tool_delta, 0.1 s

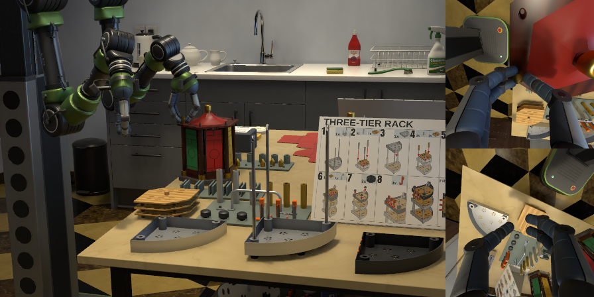R -273 376 1882, 0 100 0, -22 0 98, 19, tips 0 -18 145, 12 18 147, -12 17 146. L -138 428 2306, -7 100 2, 95 7 -30, 8, tips 0 13 145, 12 -12 146, -12 -12 146. Base. Camera 639, -1 22 97, 100 2 0

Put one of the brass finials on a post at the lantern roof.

R500500500500500500501t500500500i500500500m500500500 L501500498500500499507t500504500i500497500m500496500 B500500500
